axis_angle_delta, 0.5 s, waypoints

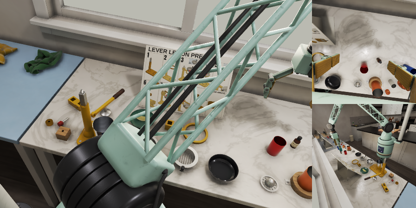R 705 -507 216, 0 0 -100, 0 -100 0, 176. Base. Camera -137 -89 879, 70 11 -71, 24 -97 8

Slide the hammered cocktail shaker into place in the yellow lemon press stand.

position: 0.0 0.0 0.0; rotation: -1.00 -0.07 0.00 0.2; gripper: 17.6
base: 0.0 6.8 0.0
